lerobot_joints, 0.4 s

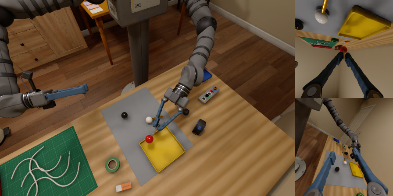R joints 15 93 -49 79 -31 110 156, 375 -473 1022, 21 97 -9, 70 -9 70, 60. L joints 64 -2 -75 60 -107 34 -38, 646 -277 932, 31 -84 -46, 95 31 7, 7. Camera 783 -417 1475, -44 28 -86, 53 85 0
{"right_j1.pos": 14.9, "right_j2.pos": 93.5, "right_j3.pos": -49.4, "right_j4.pos": 79.3, "right_j5.pos": -30.7, "right_j6.pos": 110.2, "right_j7.pos": 156.2, "right_grip.pos": 49, "left_j1.pos": 64.3, "left_j2.pos": -1.7, "left_j3.pos": -75.3, "left_j4.pos": 59.9, "left_j5.pos": -106.6, "left_j6.pos": 33.5, "left_j7.pos": -37.9, "left_grip.pos": 5}

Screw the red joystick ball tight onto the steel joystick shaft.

{"right_j1.pos": 14.9, "right_j2.pos": 93.5, "right_j3.pos": -49.4, "right_j4.pos": 79.3, "right_j5.pos": -30.7, "right_j6.pos": 110.2, "right_j7.pos": 156.2, "right_grip.pos": 49, "left_j1.pos": 63.4, "left_j2.pos": -10.4, "left_j3.pos": -74.2, "left_j4.pos": 40.1, "left_j5.pos": -105.4, "left_j6.pos": 32.3, "left_j7.pos": -37.9, "left_grip.pos": 0}
